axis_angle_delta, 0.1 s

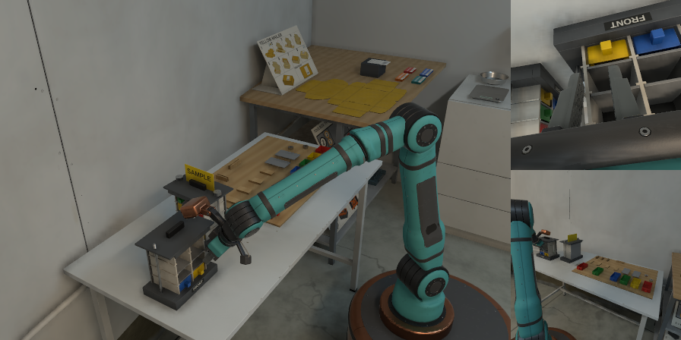R 731 288 107, 54 -22 -82, 36 93 -1, 28. Base. Camera 349 1400 1045, 18 -86 -48, -98 -20 -2

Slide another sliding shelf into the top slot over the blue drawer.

position: -2.6 -5.4 -0.1; rotation: 0.95 -0.30 0.00 0.4; gripper: 6.8
base: 0.0 0.0 0.0
